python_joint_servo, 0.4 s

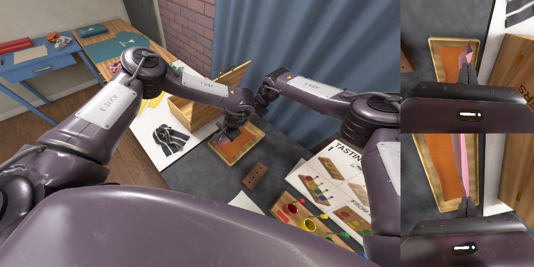R joints 90 14 -116 52 -57 18 -10, 657 -114 181, 13 17 -98, 57 79 21, 2. L joints 94 2 -114 81 -70 -6 133, 510 -8 180, 21 10 -97, 57 79 20, 2. Torso joints 857. Base. Camera 127 16 755, 53 14 -84, 25 -97 0
right.servo_j([1.577, 0.247, -2.024, 0.903, -0.989, 0.311, -0.175])
right.gripper.move(0.002)
left.servo_j([1.633, 0.040, -1.986, 1.416, -1.228, -0.108, 2.323])
left.gripper.move(0.002)
torso.move(0.857)
base.move(0.000, 0.000, 0.000)

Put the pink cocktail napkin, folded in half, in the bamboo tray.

right.servo_j([1.521, 0.136, -2.076, 0.622, -0.934, 0.440, -0.270])
right.gripper.move(0.003)
left.servo_j([1.612, -0.044, -2.018, 1.243, -1.206, -0.114, 2.241])
left.gripper.move(0.003)
